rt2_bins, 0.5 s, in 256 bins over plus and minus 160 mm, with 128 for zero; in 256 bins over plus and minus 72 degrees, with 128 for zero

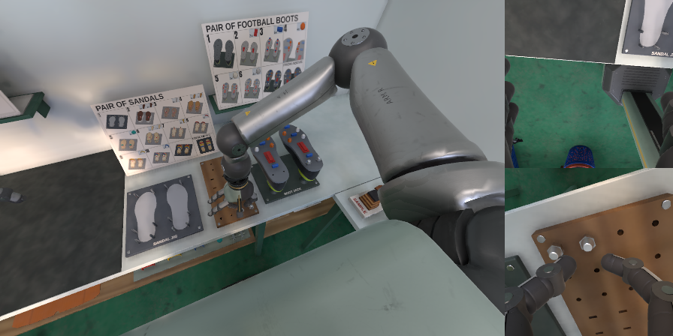R 408 -91 59, 0 1 -100, 20 98 1, 21, tips 0 -20 145, 23 103 128, 0 19 146, -23 103 129. L 453 425 333, 0 0 -100, 0 -100 0, 126, tips 0 76 145, 23 -74 147, 0 -74 147, -23 -74 147. Base. Head -21 53. Camera 124 -25 660, 56 -22 -80, -36 -93 0

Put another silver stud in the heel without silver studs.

0 128 128 117 128 128 147 212 128 128 128 128 128 128 128 128 128 128 128 128 128 128 128 128 128 128 0 128 128 128 128 128 128 128 128 128 128 128 128 128 128 128 128 128
